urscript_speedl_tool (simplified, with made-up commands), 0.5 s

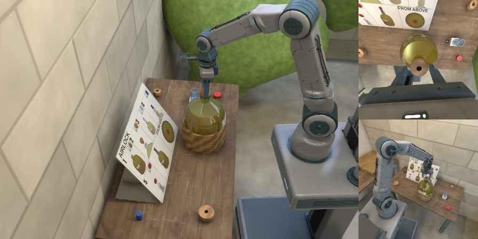R 87 950 1149, 0 100 0, -2 0 100, 57. Base. Camera 1952, -1 70 72, 100 2 0

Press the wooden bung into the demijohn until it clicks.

speedl(in_tool([-0.002, -0.001, -0.004, 0.00, 0.00, 0.00]), a=5)
rq_move(196)
set_base([0.000, 0.000, 0.000])
